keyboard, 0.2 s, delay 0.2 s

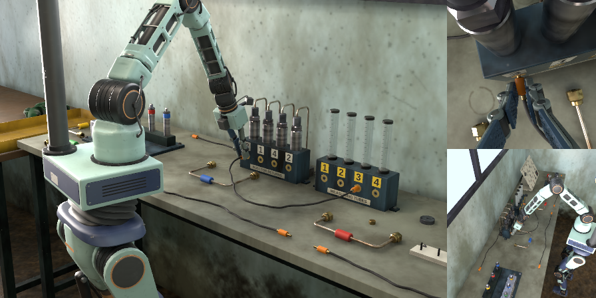R 68 633 1962, 27 92 28, 72 0 -69, 13. Base. Camera 700, 0 30 95, 100 -1 0

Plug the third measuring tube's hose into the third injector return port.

> a4 f1 s3 x13
